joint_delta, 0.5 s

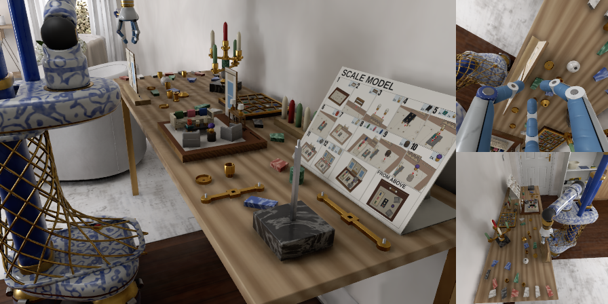R joints -81 51 -45 62 34 80 41, 360 494 1008, 0 -1 -100, 100 0 0, 31, tips 0 -23 147, 21 12 146, -20 12 146. Torso joints 537. Base. Camera 75 -1365 1231, 36 84 -40, 92 -39 0

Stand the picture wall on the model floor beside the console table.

R508537515420508526544501t500500499i499500500m501500500 B500500500
